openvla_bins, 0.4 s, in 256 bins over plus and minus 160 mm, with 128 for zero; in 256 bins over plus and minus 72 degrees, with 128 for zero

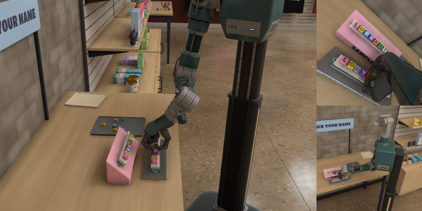R -10 163 1204, -1 92 40, -100 -1 0, 6, tips 19 32 107, 18 60 108, 7 45 63, -10 42 56, -22 42 50. Base. Camera 678, 2 -91 -41

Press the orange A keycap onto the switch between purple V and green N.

128 134 132 128 128 128 0 128 128 128 128 128 128 128 128 128 128 128 128 128 128 128 128 128 128
